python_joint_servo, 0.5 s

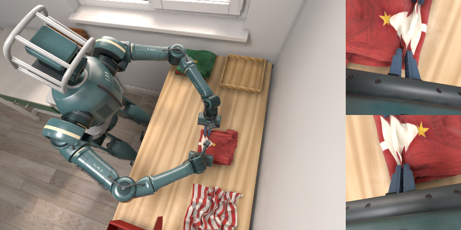R joints 78 24 -98 64 -72 59 -60, 560 -68 22, 0 44 -90, 100 4 1, 3. L joints 74 23 -90 66 -80 61 -48, 556 49 24, 0 -44 -90, -100 -8 4, 8. Torso joints 358. Base. Camera 627 -311 1045, -25 37 -89, 94 29 -14
right.servo_j([1.367, 0.416, -1.706, 1.125, -1.254, 1.023, -1.043])
right.gripper.move(0.003)
left.servo_j([1.299, 0.398, -1.575, 1.152, -1.395, 1.070, -0.832])
left.gripper.move(0.008)
torso.move(0.358)
base.move(0.000, 0.000, 0.000)

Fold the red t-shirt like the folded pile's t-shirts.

right.servo_j([1.393, 0.427, -1.699, 1.146, -1.265, 1.017, -1.019])
right.gripper.move(0.002)
left.servo_j([1.335, 0.403, -1.578, 1.173, -1.415, 1.084, -0.797])
